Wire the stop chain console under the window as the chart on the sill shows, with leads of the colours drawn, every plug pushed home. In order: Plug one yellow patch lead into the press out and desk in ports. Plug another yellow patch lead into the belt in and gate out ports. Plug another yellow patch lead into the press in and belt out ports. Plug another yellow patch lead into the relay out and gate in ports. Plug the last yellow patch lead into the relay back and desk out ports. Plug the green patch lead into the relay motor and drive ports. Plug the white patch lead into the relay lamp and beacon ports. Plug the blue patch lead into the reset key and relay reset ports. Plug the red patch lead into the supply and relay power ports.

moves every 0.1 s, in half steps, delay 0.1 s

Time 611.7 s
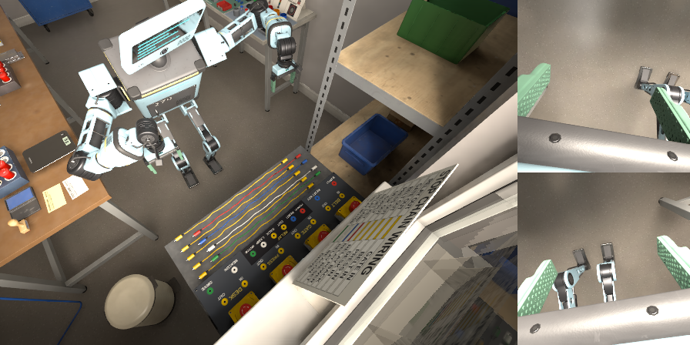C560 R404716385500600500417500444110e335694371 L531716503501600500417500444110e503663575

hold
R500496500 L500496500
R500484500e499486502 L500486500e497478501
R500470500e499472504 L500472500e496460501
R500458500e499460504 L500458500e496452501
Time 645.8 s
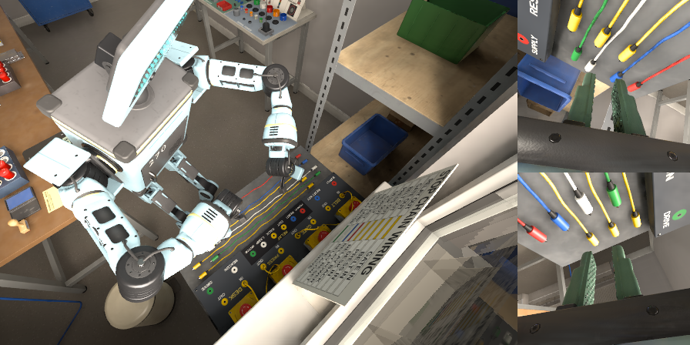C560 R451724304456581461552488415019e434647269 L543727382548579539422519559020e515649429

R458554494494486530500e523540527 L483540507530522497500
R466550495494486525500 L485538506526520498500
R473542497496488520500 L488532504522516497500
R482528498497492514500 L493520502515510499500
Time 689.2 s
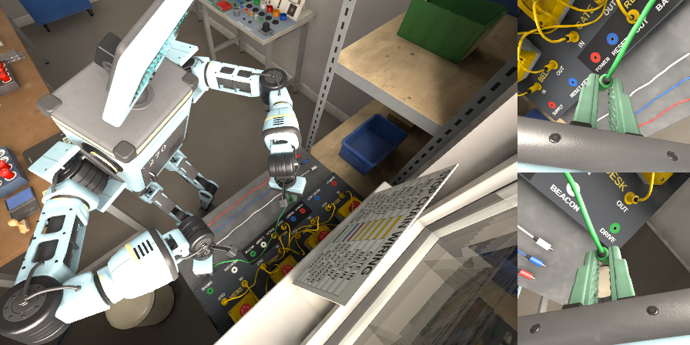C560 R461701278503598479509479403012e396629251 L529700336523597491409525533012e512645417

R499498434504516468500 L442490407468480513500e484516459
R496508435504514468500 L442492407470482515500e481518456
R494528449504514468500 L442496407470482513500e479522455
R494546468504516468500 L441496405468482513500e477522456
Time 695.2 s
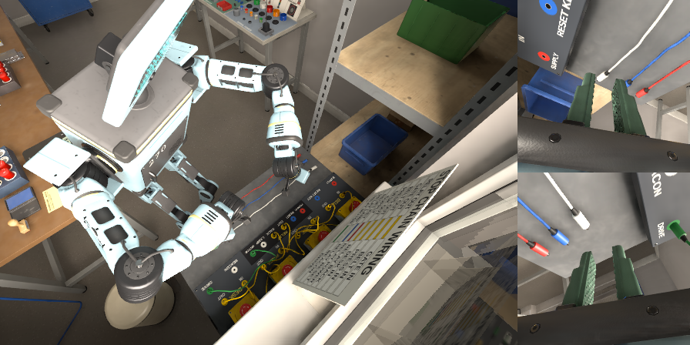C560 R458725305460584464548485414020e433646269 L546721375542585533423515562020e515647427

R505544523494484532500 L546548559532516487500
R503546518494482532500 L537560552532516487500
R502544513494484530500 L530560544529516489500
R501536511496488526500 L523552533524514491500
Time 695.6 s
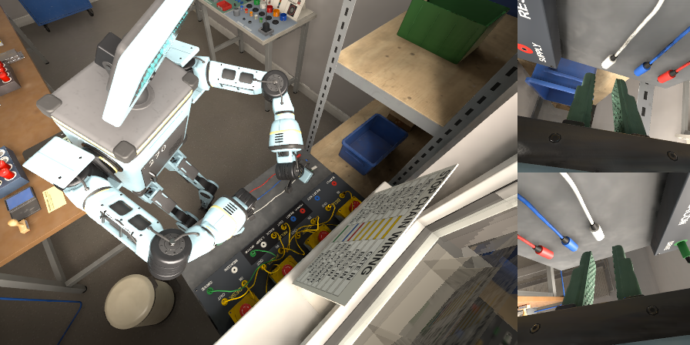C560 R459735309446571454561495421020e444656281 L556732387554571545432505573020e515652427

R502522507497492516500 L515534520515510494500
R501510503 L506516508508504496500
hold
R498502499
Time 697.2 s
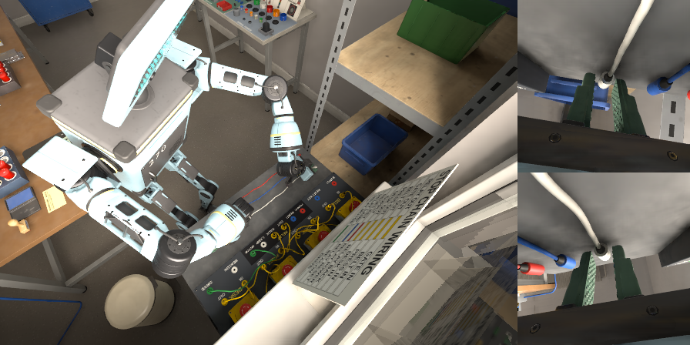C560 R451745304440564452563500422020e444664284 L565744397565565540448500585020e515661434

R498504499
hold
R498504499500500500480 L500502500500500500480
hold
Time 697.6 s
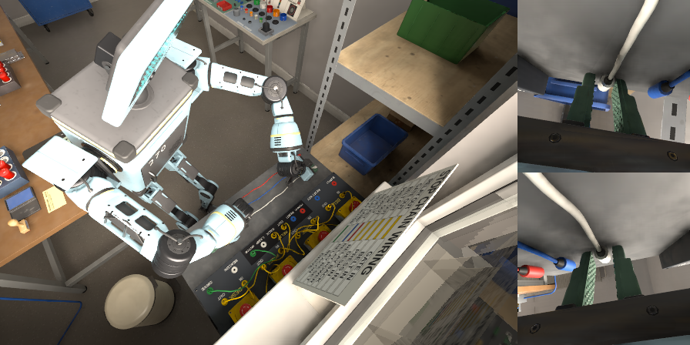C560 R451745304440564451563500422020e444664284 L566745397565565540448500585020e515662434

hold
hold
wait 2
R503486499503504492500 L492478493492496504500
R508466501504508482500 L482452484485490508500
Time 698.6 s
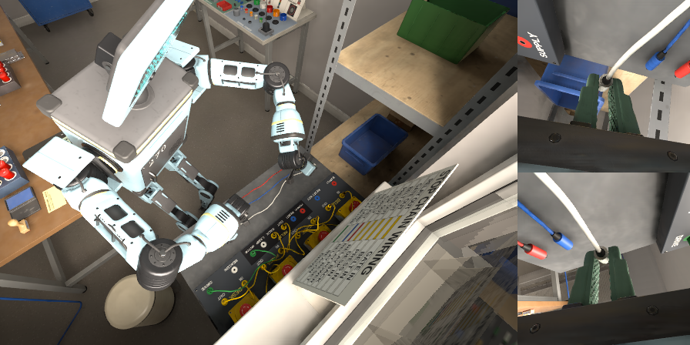C560 R453733305450577460554491416012e440655275 L560728391555577533438511578012e516653439

R516430503506516468500 L464408456470480513500e501450511
R516430501506516468500 L462412449470480513500
R518430496506516468500 L458424436470482515500
R522434491506516468500 L457440427470482515500
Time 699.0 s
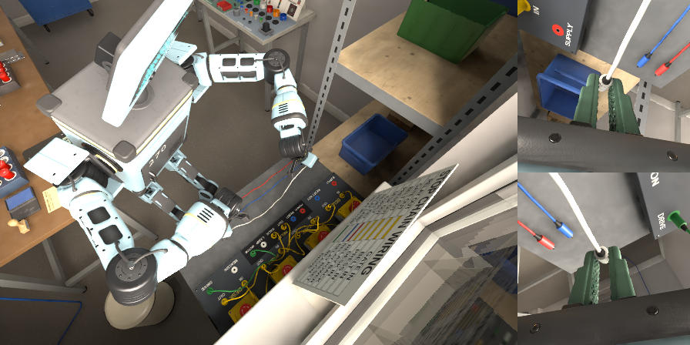C560 R457718305466589468541483410012e432642267 L551709381543588521427520565012e516643443

R529438482506516468500 L456456416470480513500
R532442475506516470500 L455470407470480513500
R535450465504516468500e450470473 L454482403470482513500e496502450
R540458456504516468500 L454488403470482513500e495506452
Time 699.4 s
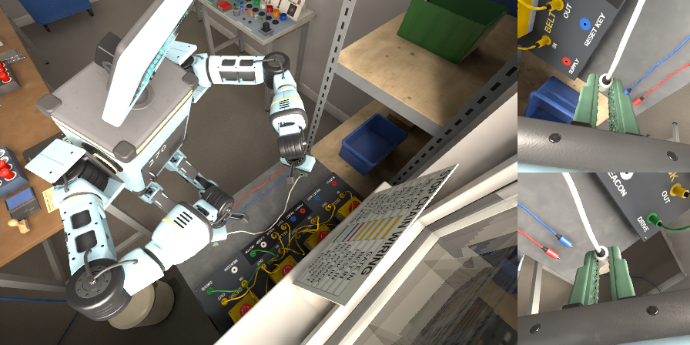C560 R463704301485596475525480405012e421635260 L542700362532595506416525548012e516642436

R542468451506516468500 L455490401470482513500e493510451
R541478446506516468500 L453494400470482515500e491514451
R542484442504516468500 L455490401468482513500e490514453
R542490442505516466500 L453492400468482513500e489516452
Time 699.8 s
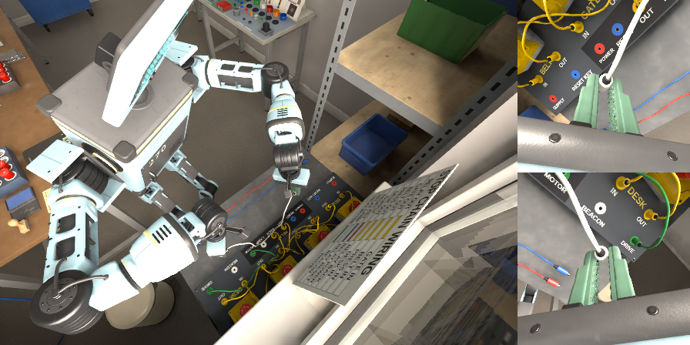C560 R472698290505598480508480402012e410632255 L532698340522597489408524531012e514643425

R542502442505516466500 L455492401468482513500e487518451
R541512446505516466500 L455490401468482513500e484518453
R527538463506514468500 L454498403470482513500e482522452
R515558480504514468500 L452504404470482515500e482526454
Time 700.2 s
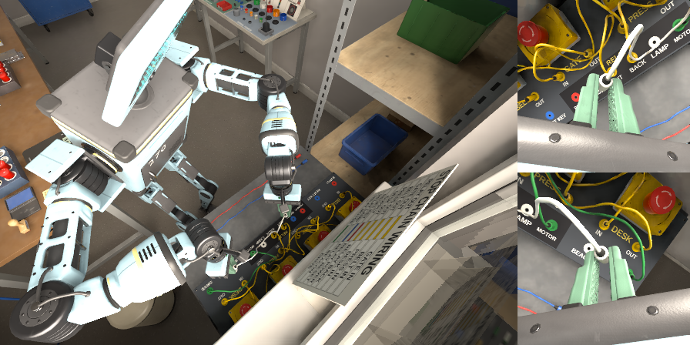C560 R481699278527595482492483402012e400635251 L522696319515594469403520512012e511647414

R501568498504516468500 L453524415468480513500e483540463
R492570510507516466500 L454548428468480513500e486552479
R488568517507514466500 L462576462468482513500e495566509
R485570520506514468500 L470596494470482513500e503580537
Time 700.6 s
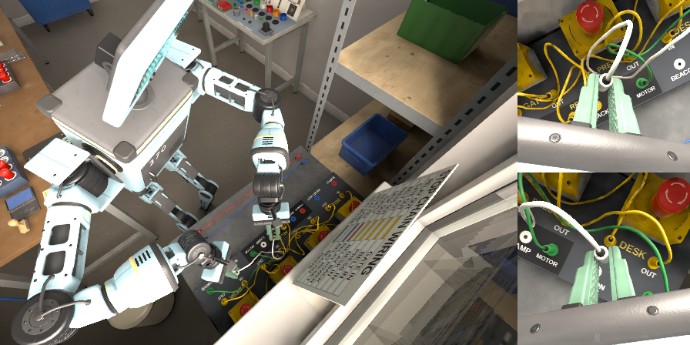C560 R481714277546587481477491403012e393645248 L512703302512586451401510494012e507655406

R484566522506514470500 L475602517473484512500e504584552
R484564522504512476500 L475600525478488509500e497582552
R485554518503506486500 L475584525485492506500e493564540
R489542515 L480564521
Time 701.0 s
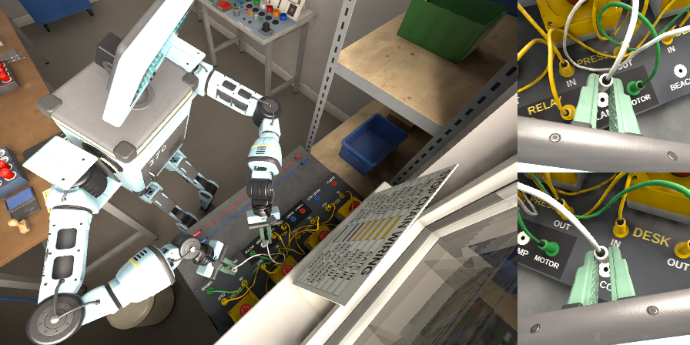C560 R478728282560577479467500406012e389656248 L507724305511577437402500483012e507672415

R494524506501500498500 L490538511
R497508501
hold
hold
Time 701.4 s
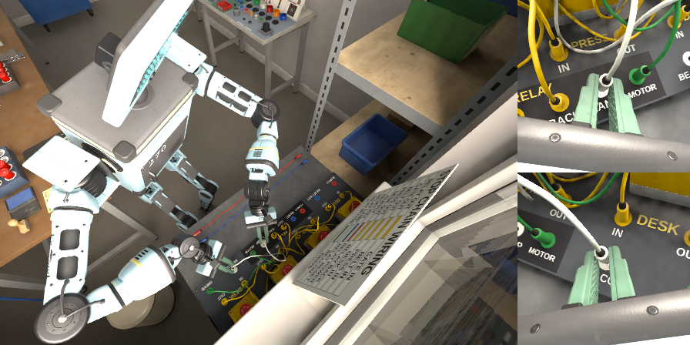C560 R476732283561576479467501406012e389660248 L505731307512576436402500482012e506678418

R499506502 L499508502
R497512501 L499514502
R498516499 L500518500
R500516500 L500516500
R500518500 L500518500
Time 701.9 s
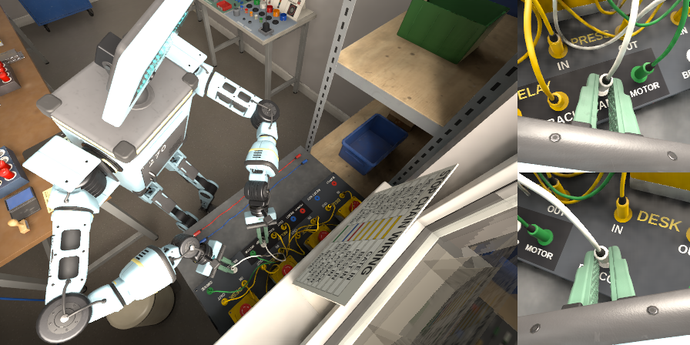C560 R476734283561576479467501406012e389661249 L505733307512576437402500482012e506679418

R500520500 L500520500
R498524499 L500524500
R498528499 L500528500
R498528499 L502526501
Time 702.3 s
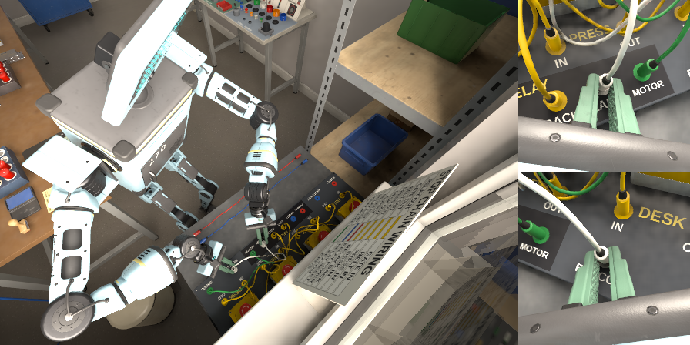C560 R476737283562575479467500406012e389663249 L504736307512576436402500482012e505681418

R498518499
R498508499 L502508501
R498498499 L500498500
R498496499 L500496500
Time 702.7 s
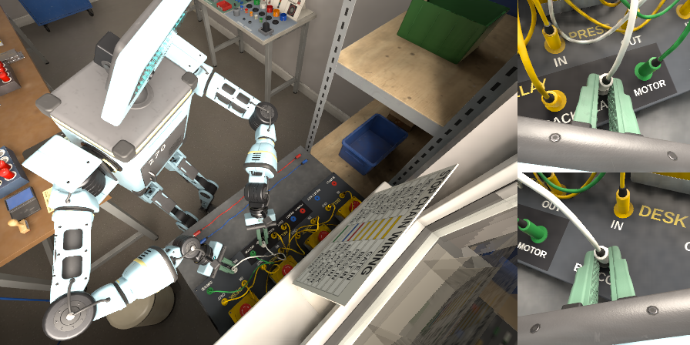C560 R476738283562575479467500406012e389664249 L505737307512576436402500482012e504682418

hold
hold
R499498502
hold
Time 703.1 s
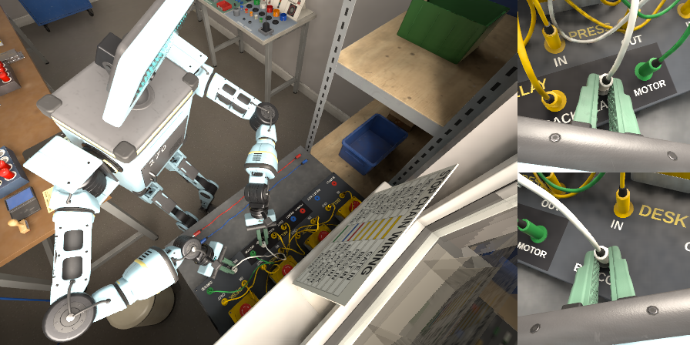C560 R476738283561576479467501406012e389664249 L505737307511577437402500482012e505681417

L500494500
hold
R500500500
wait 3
R500500500500500500515 L500494500498500499515
R500500500500500500511 L500496500498500499512
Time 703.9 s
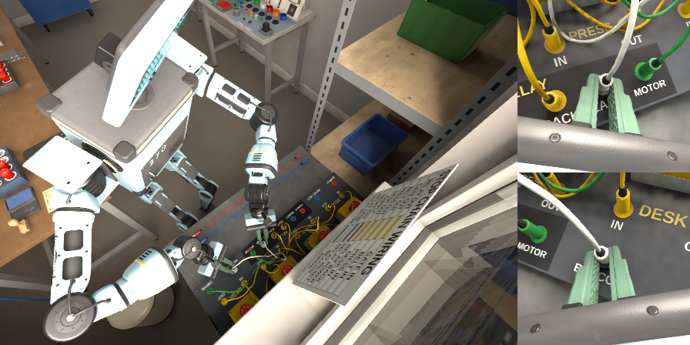C560 R476738283561576479467501406012e389664249 L505737307511577437402500482013e505681417

hold
hold
R497498501 L501498504
R491486503498498506500 L499478516505502497500
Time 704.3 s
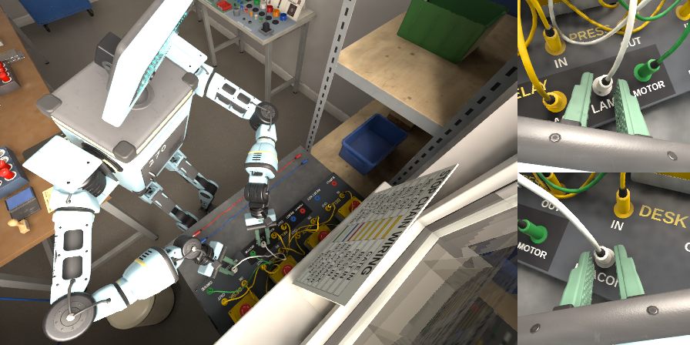C560 R476738283561576479467501406023e389664249 L505736307512576436402500482024e505681417

R486472504496494511500 L497458528512506496500
R481464506495490522500 L495444540521512494500
R477464505494486530500 L497440547528516491500
R477462507495484534500 L506442557531516489500
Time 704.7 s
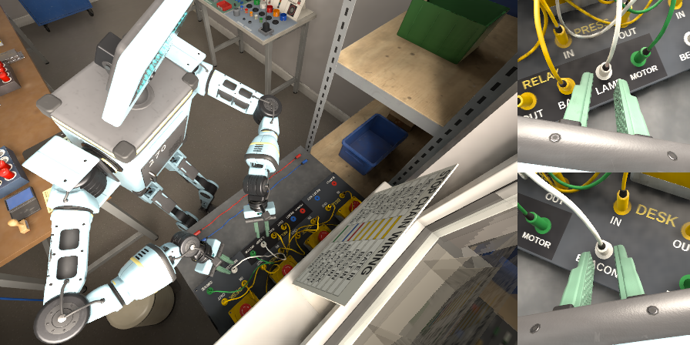C560 R473732284553582480473494404023e389660248 L504727314511582444401505488024e508675420

R477462507493484534496 L515456564533516490496e521434513
R477462513493482534500 L527472572534518488500
R475466517493482534500 L534486575534518488500
R474470521493484534500e539462509 L539498574533516490500
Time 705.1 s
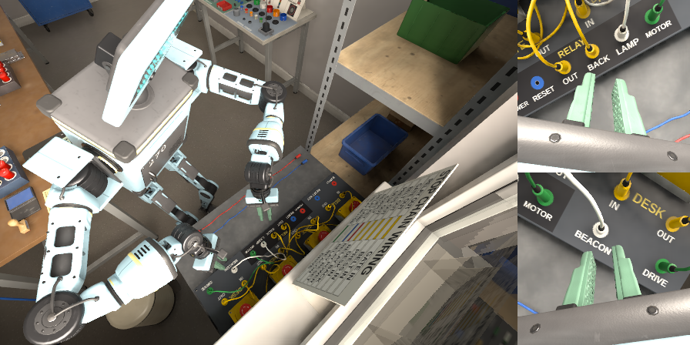C560 R468724287534592482488485402019e393651248 L508718328513592463401516503020e513661423

R474476527493484534500 L541502573533516490500
R475482532492484535500 L545504574534518488500
R475490536494484536500 L543504573534518488500
R479494537495484534500 L541504573533516490500e506474515
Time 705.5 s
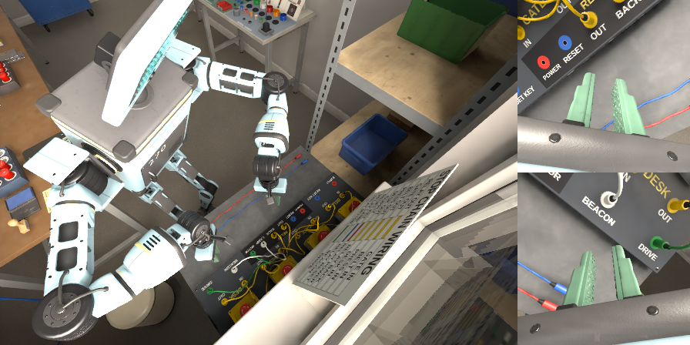C560 R462719293512597480505479402019e402644250 L517718344518597484404521520020e514655427

R480500540493482534500 L541504573533516490500e504474512
R480504542493482534500 L543504573534516488500e504478514
R482506540493484534500 L544502571532516487500
R482510540493484534500 L542504571533516490500
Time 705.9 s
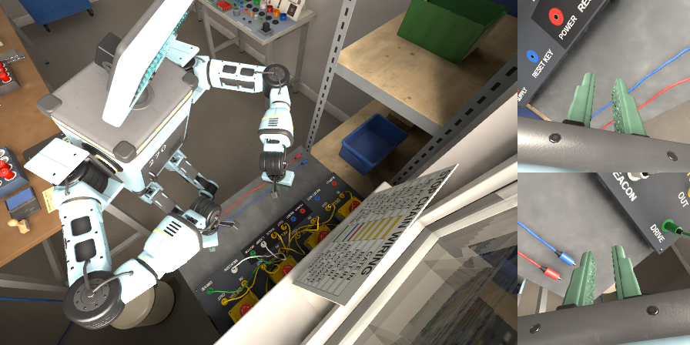C560 R457719302491597475523478405019e415643256 L526719359525597505410522537020e516650431

R483512539494484532500 L542502571533516490500
R481518538493484534500 L541502573532518487500
R482522534493482534500 L541504573532518487500e501484515
R484528530493482534500 L540510570532516487500
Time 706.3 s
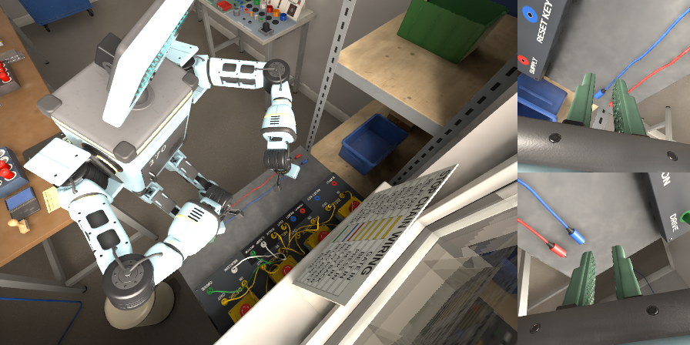C560 R454722310471590468539481410019e429645265 L535720375535591523417519553020e516648435

R485534525494484532500 L541516568532516487500
R489538522494484532500 L537530565533516490500
R490540518493484534500 L532542561533516490500
R491542514493484534500e537538554 L525554552531518489500
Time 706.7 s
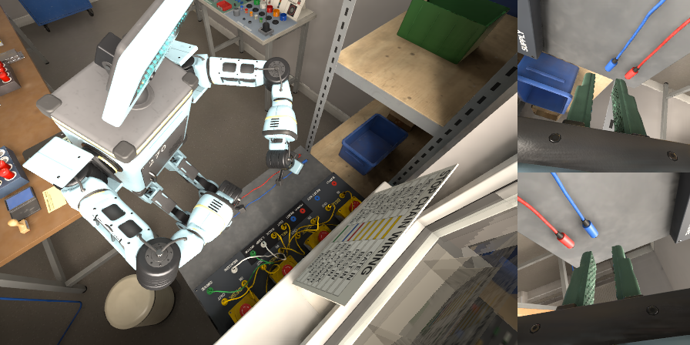C560 R451730315455579459554488417019e440652275 L543725389546580539426510566020e516647437

R492542510494484532500 L521560545531518489500
R493534508496486526500 L518554535527514490500
R494528506497488520500 L511542525520510492500
R499514504499494510500 L506520513510506495500
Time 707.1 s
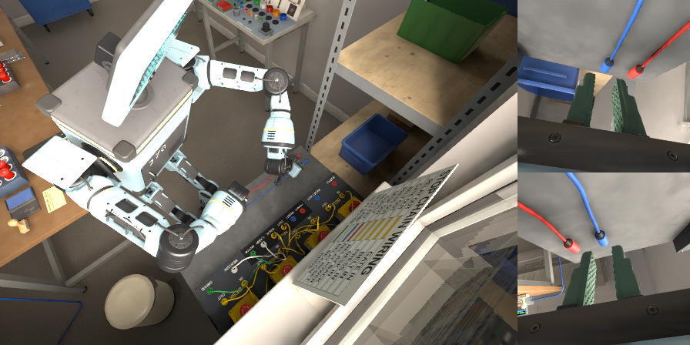C560 R449738317443566451564498423019e446661286 L547737398557566549434501575020e516654434

hold
hold
hold
R487510487498502499500 L511512512498504499500
R476518477 L523522525498506499500e502518532
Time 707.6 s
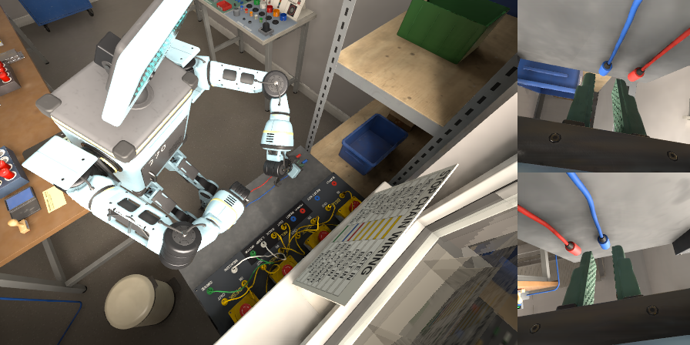C560 R449739318442564450565500424019e447663289 L548738399558564550436499576020e515656433

R470524475500502500500 L528526528e500522532
R473524479 L528522524500502500500
R480520483 L522520516
R488518492 L511520510e497520509
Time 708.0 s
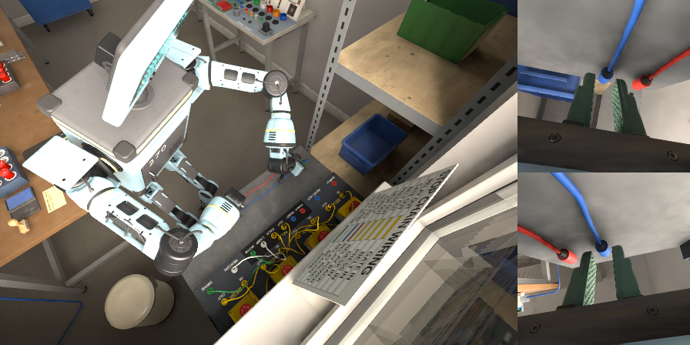C560 R444743313442564450564499424019e444665284 L554743405560564547438500578020e515659438

R497510497
hold
hold
R498504499500500500480 L500502500500500500479
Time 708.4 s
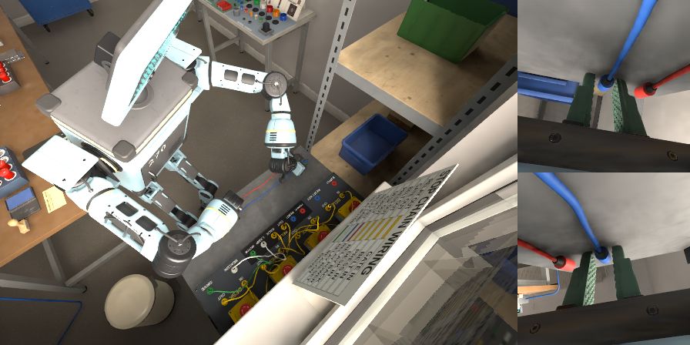C560 R442745312441564450564500424020e443666284 L555745406560564547438500579021e515662439

hold
R501504498
hold
hold
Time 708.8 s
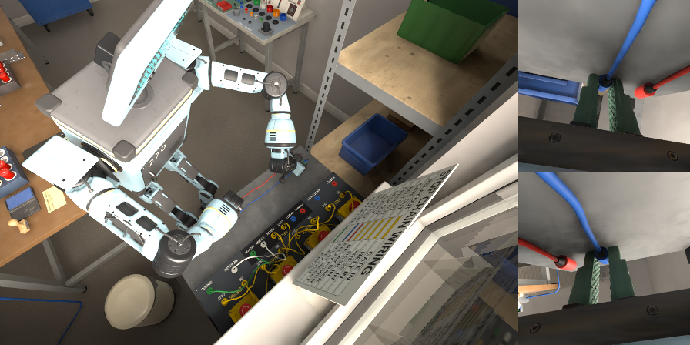C560 R442745312441564450564500423012e443666284 L555745406561564547438501579013e515662439

hold
R510482501503504491500 L499484496492496504500
R523456506506506483500 L497464491485492508500
R534428511508510475500e494436473 L495440484476486509500
R537416516509512472500 L492430480471484511500
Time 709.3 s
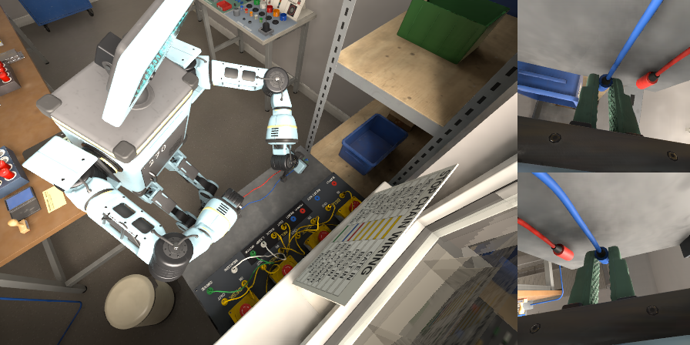C560 R445739313445570454562497422012e443663281 L555740404556570544435504576013e515659442

R540408518510512470500 L492424480469484511500
R541408516509512472500 L492424480471482511500
R546412515509512472500 L492426478470482513500
R552418515510512470500 L496426475470484513500e497462528
